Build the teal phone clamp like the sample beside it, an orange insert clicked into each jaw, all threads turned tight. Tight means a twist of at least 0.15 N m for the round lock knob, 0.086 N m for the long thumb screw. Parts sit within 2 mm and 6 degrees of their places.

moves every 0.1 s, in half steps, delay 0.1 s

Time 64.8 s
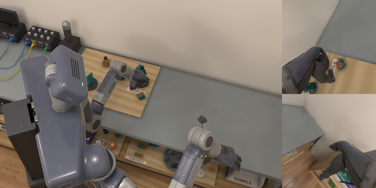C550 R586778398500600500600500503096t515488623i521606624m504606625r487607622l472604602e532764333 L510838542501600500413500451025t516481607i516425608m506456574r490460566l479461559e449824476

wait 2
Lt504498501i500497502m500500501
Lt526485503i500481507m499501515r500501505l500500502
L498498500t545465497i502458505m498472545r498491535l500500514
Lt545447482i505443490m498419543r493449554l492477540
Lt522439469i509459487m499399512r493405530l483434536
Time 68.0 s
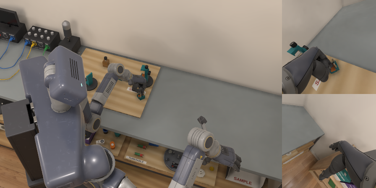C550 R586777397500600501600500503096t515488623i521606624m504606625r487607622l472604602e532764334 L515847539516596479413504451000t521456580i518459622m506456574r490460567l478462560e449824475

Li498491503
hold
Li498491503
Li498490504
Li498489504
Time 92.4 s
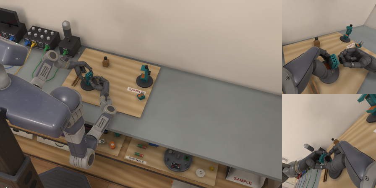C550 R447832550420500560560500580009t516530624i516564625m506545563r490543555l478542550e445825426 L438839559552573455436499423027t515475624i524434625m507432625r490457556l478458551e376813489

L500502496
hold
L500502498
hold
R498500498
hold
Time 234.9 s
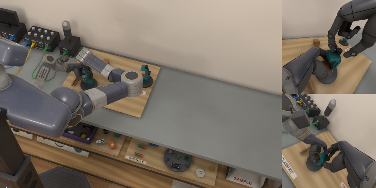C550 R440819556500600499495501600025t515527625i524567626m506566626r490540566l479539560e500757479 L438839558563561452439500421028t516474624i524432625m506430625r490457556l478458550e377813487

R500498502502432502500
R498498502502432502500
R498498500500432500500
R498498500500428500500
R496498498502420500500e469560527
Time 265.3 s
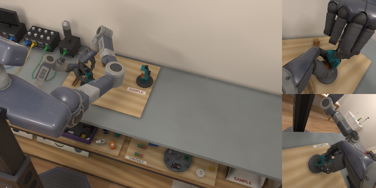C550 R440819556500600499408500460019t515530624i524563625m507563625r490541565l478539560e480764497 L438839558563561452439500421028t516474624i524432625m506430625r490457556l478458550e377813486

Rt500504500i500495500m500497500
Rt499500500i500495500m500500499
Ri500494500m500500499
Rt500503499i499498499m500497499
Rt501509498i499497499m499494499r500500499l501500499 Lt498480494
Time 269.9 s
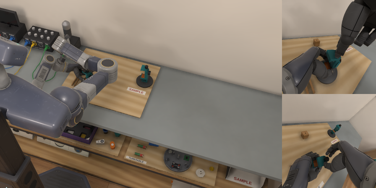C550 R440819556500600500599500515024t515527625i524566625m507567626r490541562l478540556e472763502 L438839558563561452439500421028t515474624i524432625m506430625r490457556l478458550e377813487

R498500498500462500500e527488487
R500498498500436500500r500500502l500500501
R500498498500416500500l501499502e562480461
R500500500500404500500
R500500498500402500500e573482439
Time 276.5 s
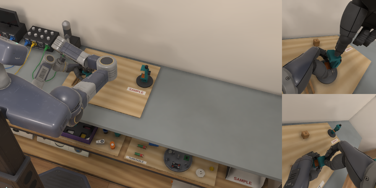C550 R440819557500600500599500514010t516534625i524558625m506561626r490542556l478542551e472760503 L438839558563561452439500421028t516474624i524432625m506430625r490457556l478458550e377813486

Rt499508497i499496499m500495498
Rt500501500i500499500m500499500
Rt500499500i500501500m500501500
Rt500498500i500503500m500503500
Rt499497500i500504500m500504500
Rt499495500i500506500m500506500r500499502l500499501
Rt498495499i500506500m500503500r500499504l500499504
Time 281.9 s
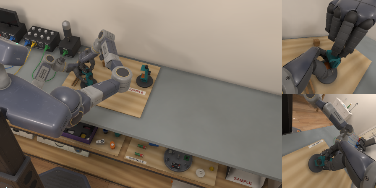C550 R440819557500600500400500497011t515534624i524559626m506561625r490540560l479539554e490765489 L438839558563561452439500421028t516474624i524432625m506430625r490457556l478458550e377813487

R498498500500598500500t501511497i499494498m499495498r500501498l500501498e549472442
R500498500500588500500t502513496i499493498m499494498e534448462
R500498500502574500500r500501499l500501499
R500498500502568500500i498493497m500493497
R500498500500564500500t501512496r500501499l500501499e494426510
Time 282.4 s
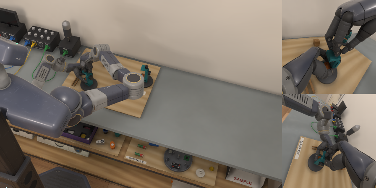C550 R440819556500600499431500573011t516535624i524559626m506562625r490541557l478541552e502756475 L438839558563561452439500421028t515474624i524432625m506430625r490457556l478458550e377813487

R500498500500560500500t500510497m500494498r499501499
R500498500500560500500t500512496r499501499
R500498500498564500500r500502499e481480525
R502498500500566498500m500493497
R502498500500576498500t500507498i499494498m500495498r500501500
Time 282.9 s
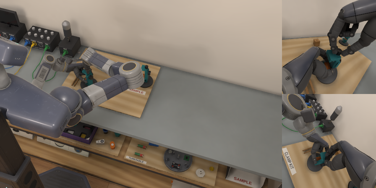C550 R440819556499600499484501599011t516535624i524560625m506562625r490542556l478542551e499743479 L438839558563561452439500421028t515474624i524432625m506430625r490457556l478458550e377813487

R500498500500592500500t500508498e458514554
R500498500500600500500t500507498
R502498500500602498500e429516569
R502498498500604498500t500508497
R502498498500604498500t499509497m500497498e422526557
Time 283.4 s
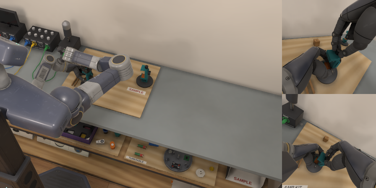C550 R440819557499600500564501577011t516534624i524559625m506561625r490543556l478542551e486746494 L438839558563561452439500421028t515474624i524432625m506430625r490457556l478458550e377813487

R502498496498594498500
R502498496498580498500e445520530
R502498494500554498500t500512497m500496499
R502498494500524500500t500514496i499494498
Rm500495498
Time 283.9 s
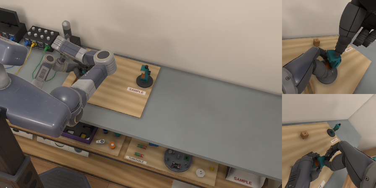C550 R440819557500600500600500508011t515533624i524559625m506561624r490543556l478542551e470753505 L438839558563561452439500421028t516474624i524432625m506430625r490457556l478458550e377813486

R502498496
hold
Rt500507498i499497499m500497499
Rt500501500i499500500m500500501
Rt500499500i500502500m500502500
Rt500498500i500503500m500503500
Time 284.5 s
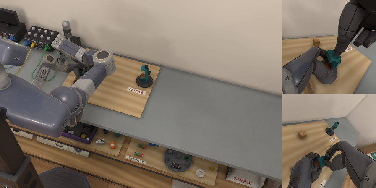C550 R440819557499600500600501505012t516533625i524559625m507561625r490543556l478542551e469753505 L438839558563561452439500421028t515474624i524432625m506430625r490457556l478458550e377813486

Rt499497500i500504500m500504500
Rt499497500m500503500
hold
Rt500498500i500502500r500499502l500499501
Ri500502500r500498504l500498504
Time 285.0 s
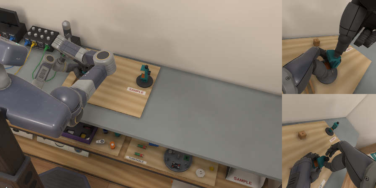C550 R440819556499600500600501506021t515529625i524564625m507565625r490543556l478542551e470753505 L438839558563561452439500421028t515474624i524432625m506430625r490457556l478458550e377813486

Rm500501500r500497505l501497504
R498498498500484500500r500499506l501499505
R498500498500456500500r500500504
R500500498500430500500r500501503l501499502e547476474
R500498498500410500500r500500502l500500502
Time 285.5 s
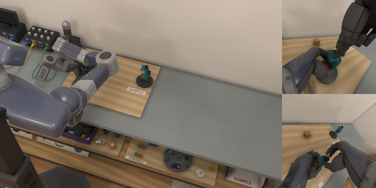C550 R440819556499600500596501528024t515527625i524566625m507566625r490541563l479539557e473752503 L438839558563561452439500421028t515474624i524432625m506430625r490457556l478458550e377813486

R500498498500400500500l500500502e572470449
R498500498500396500500r500499501
R498500498500396500500r500499501e573486433
R498498500502396502500e561484433
R498498500502406502500
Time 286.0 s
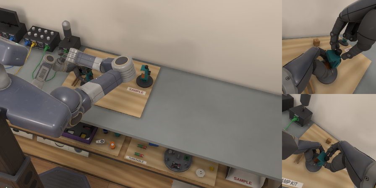C550 R440819556500600499531501595024t515527625i524566625m507566625r490540566l478539559e491745489 L438839558563561452439500421028t515474624i524432625m506430625r490457556l478458550e377813487

R498498498500422502500e526476461 Lt498481494m500511496
R500498500500432502500
R500498502500438500500
R498498502500442500500
R498498502502444500500
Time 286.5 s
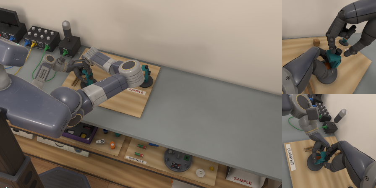C550 R440819556500600499462501592024t515527625i524566625m507566625r490540566l478539559e499741478 L438839558563561452439500421028t515474624i524432625m507430625r490457556l478458550e377813487

R498498500502440500500e510584492
R498498498500434500500e502608494
R498500498500424500500e481608513
R498502500500412500500e461584534
R498502498500402500500
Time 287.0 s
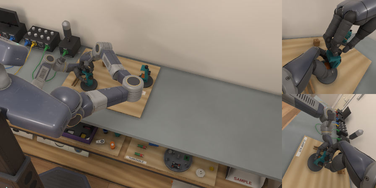C550 R440819556500600499414500551024t515527625i524566625m507566625r490540566l478539559e500763477 L438839558563561452439500421028t515474624i524432625m507430625r490457556l478458550e377813487

R496500498500396498500
R496498498502402498500
R498498498500416500500e431474567
R498498498500440500500
R498496500500472498500
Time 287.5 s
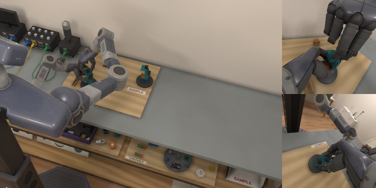C550 R440819556499600499406499467024t515527625i524566625m507566625r490540566l478539559e483766494 L438839558563561452439500421028t515474624i524432625m507430625r490457556l478458550e377813487

Re488490511
hold
hold
hold
R498500498t500506499i500495500m500496500
hold
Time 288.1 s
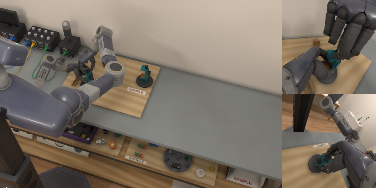C550 R440819557500600499408500461023t515528625i524566625m507566625r490540566l478539559e480763498 L438839558563561452439500421028t515474624i524432625m507430625r490457556l478458550e377813486

R500500498t500505500i499495500m500496500
Rt500501500i499495500m500496500
Rt500498500i500495500m499500500
Rt500503499i500498499m500499499
Rt501514496i499494497m500494497r500501498l501500499
Rt501517495i498493497m500493497r500500497l501500497
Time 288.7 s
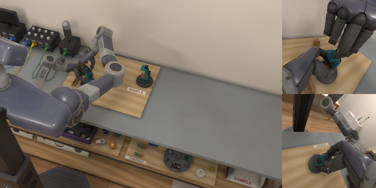C550 R440819556500600499408500461015t515531624i524559626m506562625r490540566l478539559e480763497 L438839558563561452439500421028t515474624i524432625m507430625r490457556l478458550e377813486

Rt501517494i498492497m499492497r500500497
Rt501517494i498491497m499491497r500500497l501500497 Lt499480494
R498498498502512500500r500500497
R498498498502538500500r500500497l500501498
R498498498500566500500m500491496r500500497l500500498e556512449
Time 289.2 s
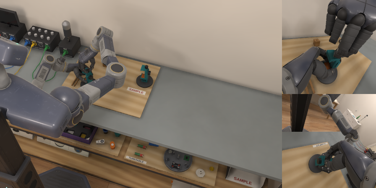C550 R440819556500600500405500468010t515534624i523558625m506561625r490540561l479539555e481764496 L438839558563561452439500421028t515474624i524432625m507430625r490457556l478458550e377813487

R498500500500588500500
R500500500500596500500t502519494m500490496r500501498l500501498e563506429
R500498500500596500500t502521492i498489496m499489495
R500498500500592500500t502525490i498488495m499487494r499501498e542474450
R500498500502582500500i498487495r499501499l500501499
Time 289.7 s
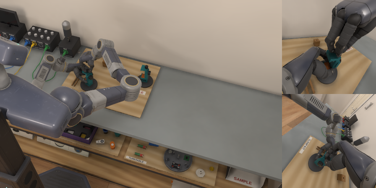C550 R440819556500600499409501541010t516535624i523558625m506561625r491541558l479540552e497765479 L438839558563561452439500421028t515474624i524432625m507430625r490457556l478458550e377813487

R502498500502574498500
R502498500500570498500r500501499l500501499
R502498502500568500500e500472504
R502500500500570498500
R502500500500572498500
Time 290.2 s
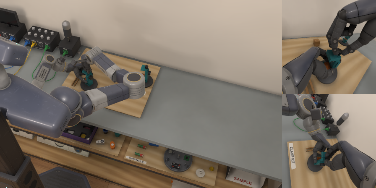C550 R440819556499600499464500593009t516535624i524558625m506561625r490542556l478542551e502755474 L438839558563561452439500421028t515474624i524432625m507430625r490457556l478458550e377813487

R502498500500574498500
R502498500498584498500e466510548
R502500500500596500500t502523490i497488495r500501500
R502500500500604498500t501516494i498492497m500490496r500501499e437512571
R502498500500604498500t502517494
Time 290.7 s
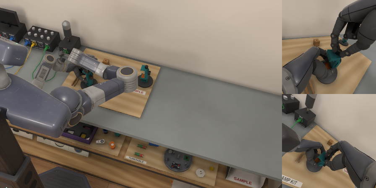C550 R440819556499600500533501594009t514535624i524557625m506561625r490542556l478542551e495757485 L438839558563561452439500421028t515474624i524432625m507430625r490457556l478458550e377813487

R504498500500604498500t504520492i498491497m499489495e425516563
R504500498498604498500t506523490i497491496m499487493
R502500496498592498500t507525489i497491496m499486493e428512545
R502500494498576500500e442486537
R502498494498550500500t510525490i498492497e465478522
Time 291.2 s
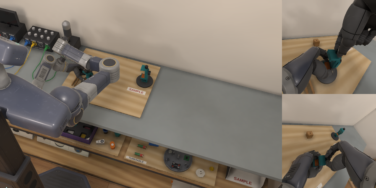C550 R440819557500600501598500521008t510535623i524555624m507562625r490543555l478542551e475761501 L439839558563561451439500421028t515474624i524432625m507430625r490457556l478458550e377813487

hold
hold
R502500494498502500500t512525489i498493497m499485493
hold
R500500496t512523491i498494497m498486494
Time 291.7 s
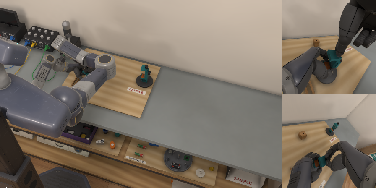C550 R440819557500600500600500506008t510535623i524555624m507562625r490543555l478542551e470759504 L439839558563561451439500421028t515474624i524432625m507430625r490457556l478458550e377813486

Rt505511497i499497499m499494498
Rt500499500i500501500m501500500
Rt500498500i500502500m501502500
Rt500497500i500503500m500503500
Rt500497500i500504500m500504500
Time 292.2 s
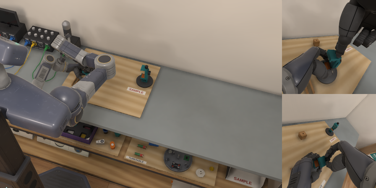C550 R440819557500600500600500506014t510531624i524558624m507563625r490543555l478542551e470759504 L438839558563561452439500421028t515474624i524432625m507430625r490457556l478458550e377813486

Rt502496500i500507500m500504500r500499502l500499501
Rt504496500i500508501m500501500r500498506l501498505
Rm499500500r500499504l500499504
R498498500500486500500t503499500r500499507l501498504
R498498500500468500500l501498503
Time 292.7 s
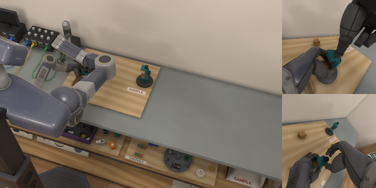C550 R440819556500600499600500507025t513526624i524567625m507567625r490541560l478540555e470759504 L438839558563561452439500421028t515474624i524432625m507430625r490457556l478458550e377813487

R498500498500452500500t501500501r500499504l501499503 Lt500480494
R500500498500442502500r500500502e541482478
R500498498500436502500l500500501
R500498498502436500500l500500501
R498500498502436500500l500500501e548486464
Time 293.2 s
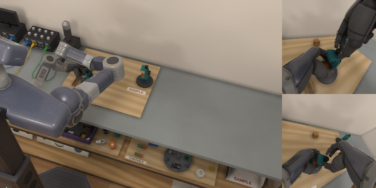C550 R440819556500600499583501555026t515526625i524567625m506567625r490540566l479539558e480755499 L438839558563561452439500421028t515474624i524432625m507430625r490457556l478458550e377813487

R498500498500436500500
R498498498500442500500e540486464
R498498498500452500500
R498498498500470502500
hold
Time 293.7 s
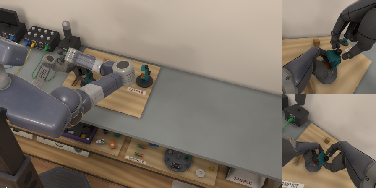C550 R440819556500600500544500590025t515526625i524567625m506567625r490540566l479539559e491752489 L438839558563561452439500421028t515474624i524432625m507430625r490457556l478458550e377813487

hold
hold
hold
R498500500t500506500i499495500m500496500
hold
Rt500506500i500495500m500495500
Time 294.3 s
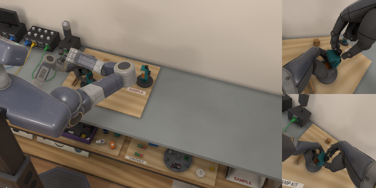C550 R440819556499600500542501591020t515529625i524564625m506565625r490540566l479539559e493752488 L438839558563561452439500421028t515474624i524432625m507430625r490457556l478458550e377813487

R496498498500502500500t500505500i500495500m500495500
R496498498500514500500t500501500i500495500m500495500
R498500500500528498500i500500499m500495500
R498500500500542498500t501504499i500497499m500499500e467506531
R498500498500550500500t502515496i499493498m500497498r500500499l500501499
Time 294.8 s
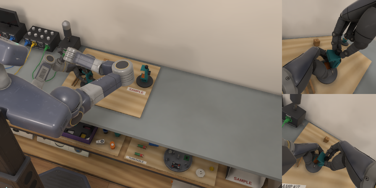C550 R440819557500600500555500583013t514531625i524561625m506558626r490540566l479539559e490753490 L438839558563561452439500421028t515474624i524432625m507430625r490457556l478458550e377813487

R498498498500552500500t504524492i498489497m500493496r500500497l501501498e459508534
R498498500500552500500t506531487i497485495m499488494l501501497
R498498500500554500500t507526489i497487495m499489494r500500497
R500498500500554498500i497487495r500500497l500500498e457514528
R500498498500552498500t510527489i497487495m500488494r500500497l500500498
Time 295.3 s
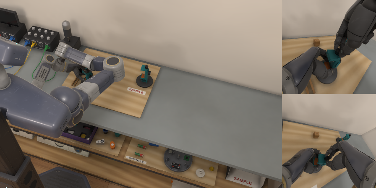C550 R440819557499600500589501546008t509536624i524559625m506559625r490540562l479540556e480756499 L438839558563561452439500421028t515474624i524432625m507430625r490457556l478458550e377813487

R502498498498552500500t512528488i497487495r500500497l500500498e461512522
R502498496498546500500t514527488m499487493r500500497l500501498
R500498496500536500500t515528488l500501498e473494515
R500498496500520500500
Rt517527489r499501498l500501498
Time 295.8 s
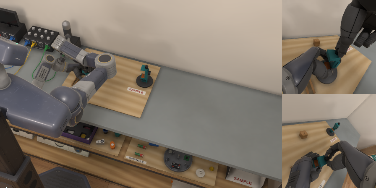C550 R440819557499600500600501507005t507537623i525557625m506558624r490540558l479541553e471757504 L438839558563561452439500421028t515474624i524432625m507430625r490457556l478458550e377813487

hold
Rt519527488i496487494r500501499
hold
Rt519527488i495486494r500502499
Rt515520492i496489496m500491496r500501500 Lt501485496i498509498m499508497
Rt505507498i499496499m500497499 Lt500495499i499503499m500503499
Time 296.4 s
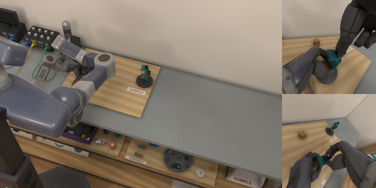C550 R440819556499600500600501506005t508538623i525558625m506557624r490542556l478542551e470757504 L438839558563561451439500421028t515474624i524432625m507430625r490457556l478458550e377813487

Rt500499500i501500500m500501500r500499500 Lt500501500i500499500m500499500
Rt500498500i500502500m500503500r500499500 Lt500502500i500498500m500498500
Rt500498500i500503500m500504500 Lt500503500i500497500m500497500
Rt501497500i500504500m500505500 Lt500504500i500496500m500496500
Rt505488500i499510500m500511501r500499504l500499504 Lt500510500i500492500m500492500r500502504l501501504
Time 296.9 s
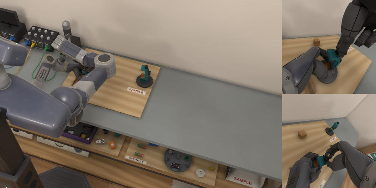C550 R440819556499600500600501506011t507534623i526560625m506560624r490541556l478542551e470757504 L438840558562561452439499421033t515476624i524429625m507427625r490457556l478458550e377813487

Rt507488501m500508501l500499503 Li500493500m500495500l500501503
Rt506492501i498506500m500505501r500499507l501498506 Lr500502507l501502505
Rt503498500l500500503 Lr500501504l500501502
R498496498m500501500r500500504l500500503 Lr500500504l500500502
R498488498t501501500l500499502 Lr500500502l500500502
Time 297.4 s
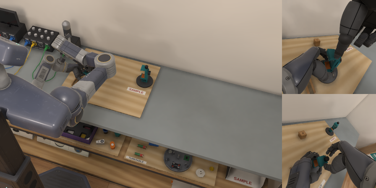C550 R440819556499600500600501506032t514523624i524570625m506570625r490540563l479540557e470757504 L438840558562561452439500421050t515486624i524421625m507420625r490459562l478460556e377813486

R500476498r500500502l501499502e502476500 L496496500r500500502
R504460498504498500500e512466495 L482482511r500500502
R510452494508494502500e524470491 L467468521502500500500l501500502
R525464487518486505500l500500501 L449456526504492502500r500501501
R545476480530476507500 L435450531508480504500
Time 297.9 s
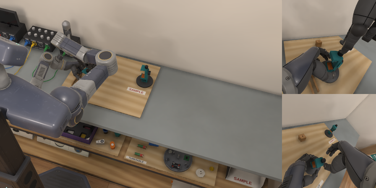C550 R440813556499600502600501507032t515524624i524570625m506570625r490540566l479539559e473751503 L435837560563561452439500421050t515486624i524421625m507420625r490459565l478460558e377812489

R553484474536472508500 L419466532512468505500
R553486474538472510500e594496412 L415484530514464505500l500501501e481518475
R551488476536472510500e590498398 L445494518508476504500
R551486478536472508500e577506390 L480498507
R551488478536474508500e571514377
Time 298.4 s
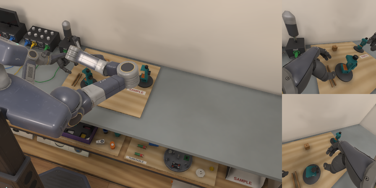C550 R454806552486593533594502533032t515524624i524570625m506570625r490540566l479539560e498749481 L416829570569568475461506408050t515486624i524421625m507420625r490460566l479461560e373816485

R549490478534474510500e556520369 Le502500504
R539490480528478509500e537522386 Le500498502
R527490487522484505500e520520415
R512496493e508510460
hold
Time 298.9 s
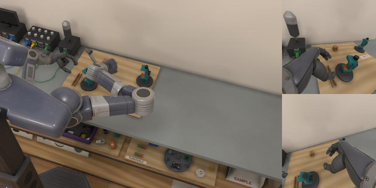C550 R465803548471580553585497552032t515524624i524570625m506570625r490540566l479539560e511754450 L416829570569568475461506408050t515486624i524421625m507420625r490460566l479461560e373816485

R498500500500500500500
hold
hold
hold
hold
